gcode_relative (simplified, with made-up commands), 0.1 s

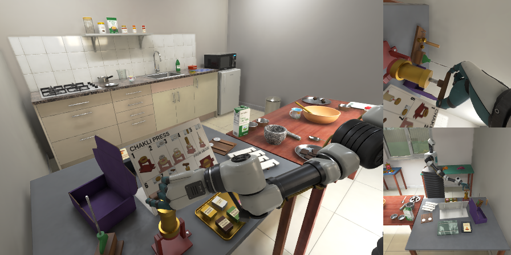R 705 -395 233, 33 -84 -42, 93 36 1, 55, tips 15 0 124, 15 96 126, 6 44 68, -10 40 60, -21 40 54. Base. Camera 770 -4 594, -33 -85 -41, -93 38 -5

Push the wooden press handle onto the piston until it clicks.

G91 G1 X0.0 Y0.0 Z2.0 A0.0 B0.0 C0.0 S40.5
M100 (middle) 0.0 0.0 -1.7
M100 (ring) 0.1 0.9 -1.5
M100 (little) -0.3 0.8 -1.1
